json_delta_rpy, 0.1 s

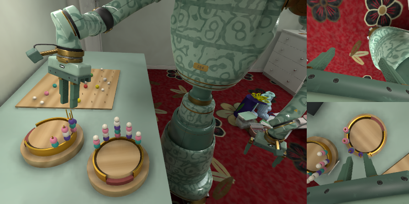R 565 -249 971, 25 2 -97, 8 -100 0, 27. L 88 354 655, -1 1 -100, 0 -100 -1, 110. Base. Camera 803 160 1282, -72 -39 -57, -53 85 8

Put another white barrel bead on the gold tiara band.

{"right": {"position": {"x": -17.3, "y": -17.3, "z": 0.4}, "rotation": {"roll": 0.0, "pitch": -0.3, "yaw": -2.6}}}
